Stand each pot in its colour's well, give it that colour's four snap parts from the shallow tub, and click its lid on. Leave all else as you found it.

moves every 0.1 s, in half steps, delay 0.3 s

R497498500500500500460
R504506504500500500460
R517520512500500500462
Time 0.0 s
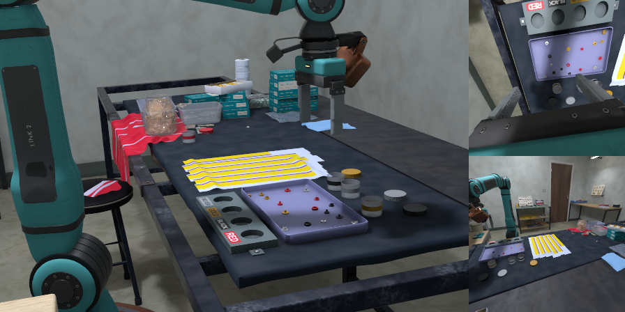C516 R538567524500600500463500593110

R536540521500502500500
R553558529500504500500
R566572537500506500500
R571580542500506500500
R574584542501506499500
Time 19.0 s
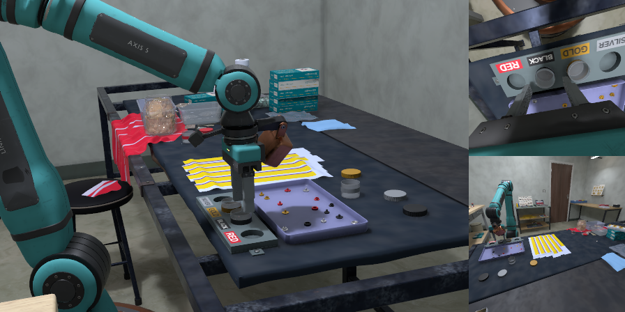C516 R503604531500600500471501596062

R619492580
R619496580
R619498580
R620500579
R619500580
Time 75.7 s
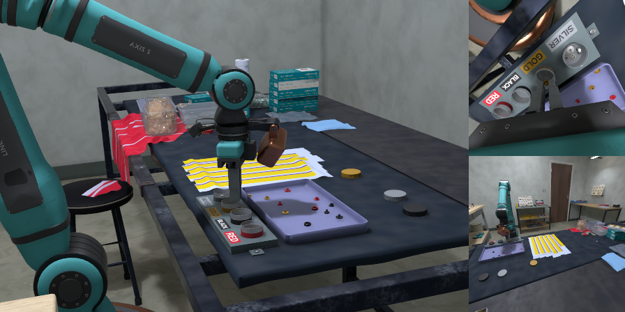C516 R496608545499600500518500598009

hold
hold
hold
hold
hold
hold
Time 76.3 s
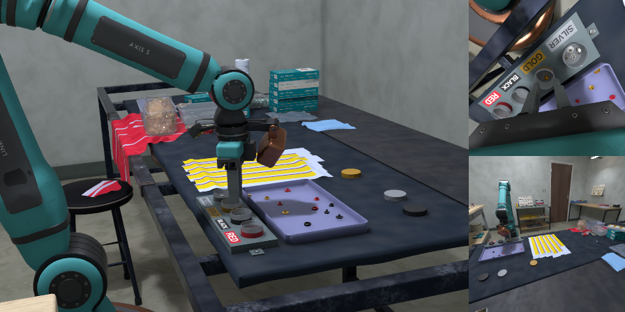C516 R496609545500600500518500598026

R500480500500496500500
R507462499500488500500
R534448498500478500500
R565450496500468500500
R595466495500462500500
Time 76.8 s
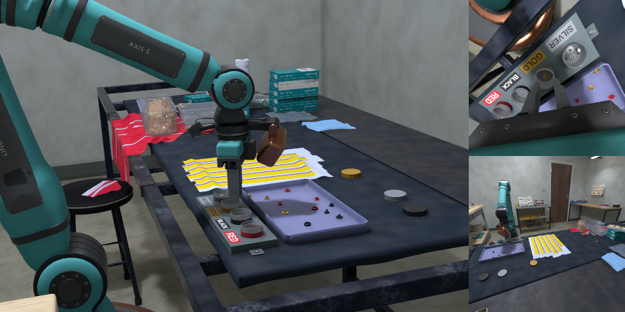C516 R496606545500600500515500599026

R609490492500456500500
R603520492500456500500
R586546492499458499500
R555556494499466499500
R526554498499474499500
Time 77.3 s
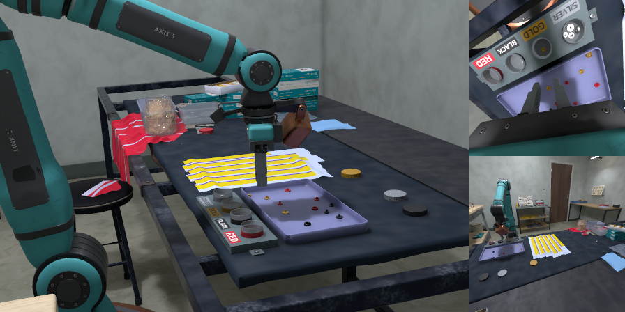C516 R514601544500600500488500599026

R508536500
hold
hold
hold
hold
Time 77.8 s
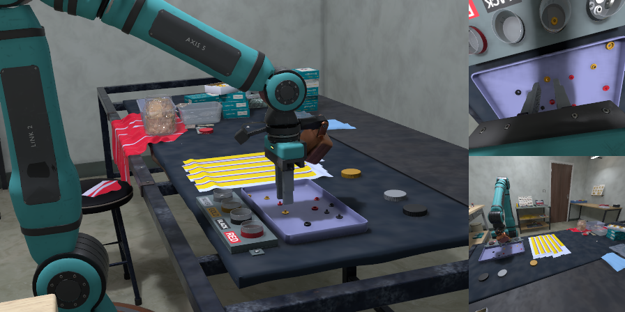C516 R522611543500600500471500596026

R497512500
R499524499
R499532499
R499530499
R499520499
hold
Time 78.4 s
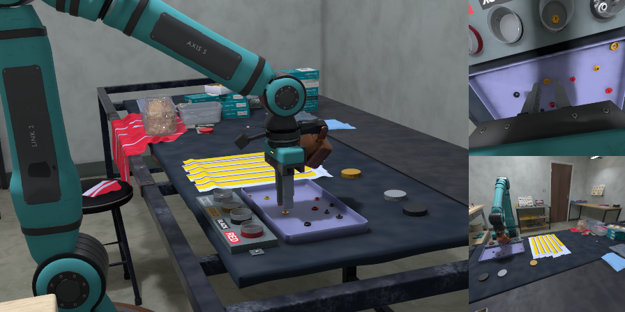C516 R522614543500600500471500596026

hold
hold
R499498501500498500474
hold
hold
hold
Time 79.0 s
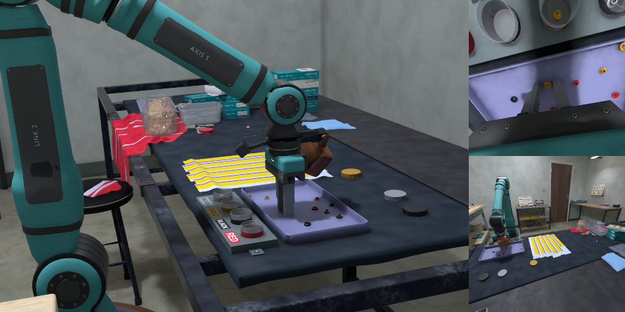C516 R522617543500600500471500596026

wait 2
R497474500
R494448500
R475418500
R449406502
R414420503
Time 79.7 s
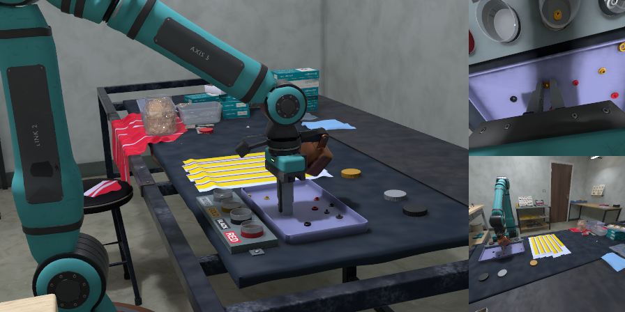C516 R522615543500600500471500596013

R384448503
R370488503
R374518505
R407542504
R443550502
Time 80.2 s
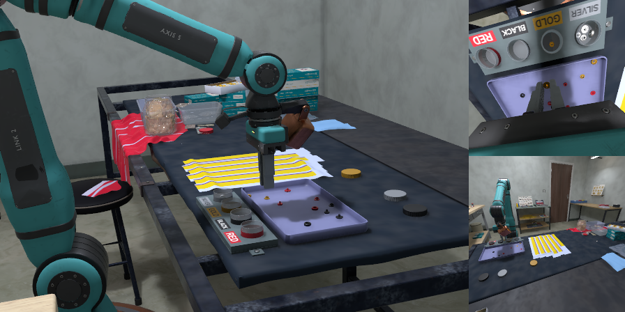C516 R507600544501600499471501596013

R476540501
hold
hold
hold
hold
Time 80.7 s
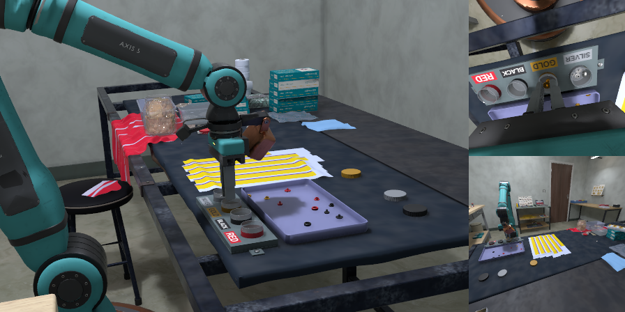C516 R492608544500600499471500596013

R499498499500500500513
hold
hold
hold
hold
hold
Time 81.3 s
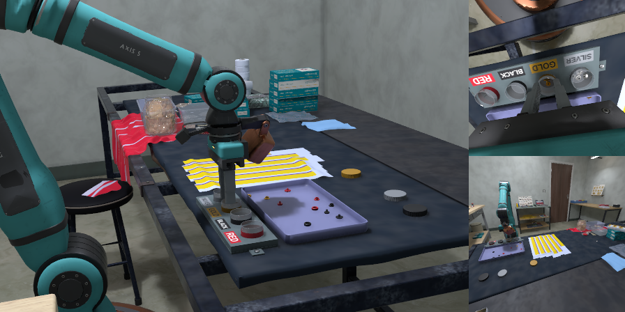C516 R492609544500600500471500596026

hold
hold
hold
hold
hold
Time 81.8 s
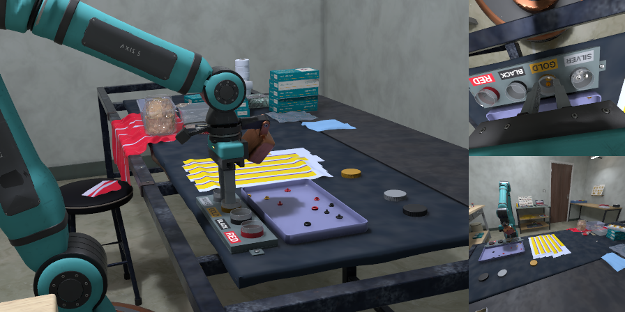C516 R492609544500600499471500596026

hold
hold
R503478503
R510458510
R530446535
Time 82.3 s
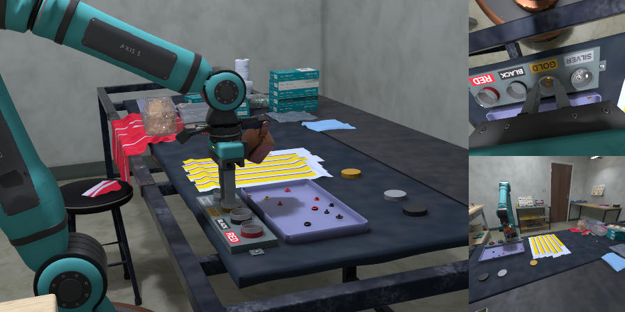C516 R492609544500600499471500596026

R554450559
R575468581
R583490592
R580518589
R571542579
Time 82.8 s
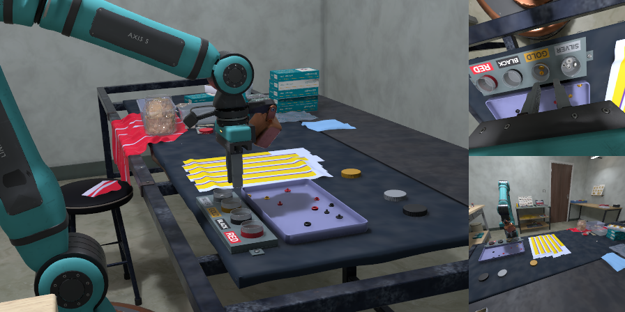C516 R499600552500600499471501596026

R548556553
R526558530
R507540510
R500520503
hold
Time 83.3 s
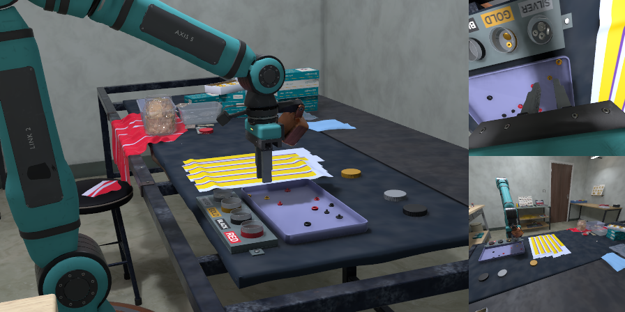C516 R513608567499600499471501596026

hold
hold
R499512499
R499524499
R500530500
R499528501
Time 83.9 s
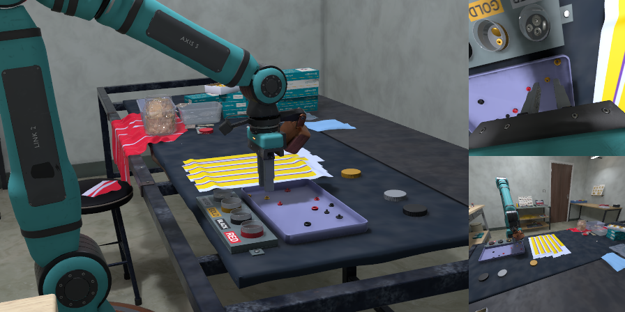C516 R513611567500600499471500596026

R497518500
hold
hold
hold
R500498500501500499474
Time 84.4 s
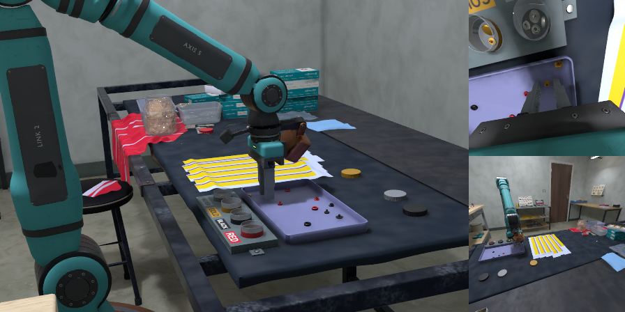C516 R513616567500600499471500596026

hold
hold
hold
hold
hold
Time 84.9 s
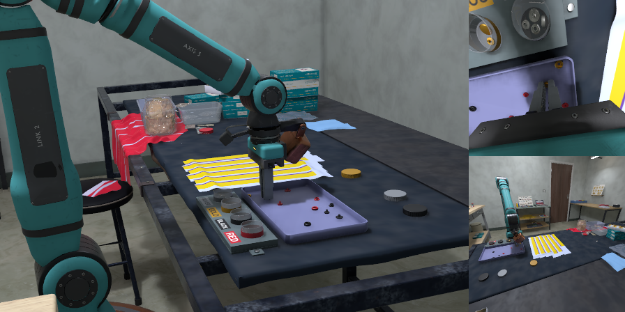C516 R513616567500600500471500596007

R497474500
R494448494
R482418478
R464406457
R442422428
R425450408
R417490397
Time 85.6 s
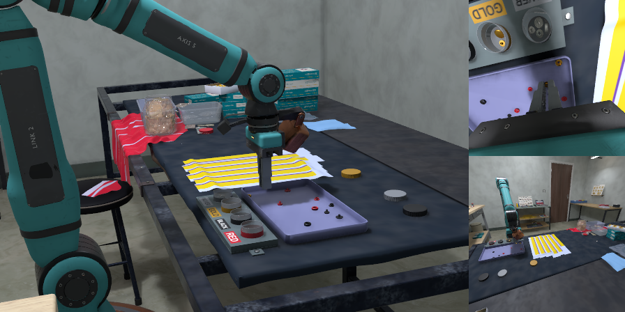C516 R511606565500600500471500596007

R418520401
R439544425
R463552455
R483542480
R493524493499500501500
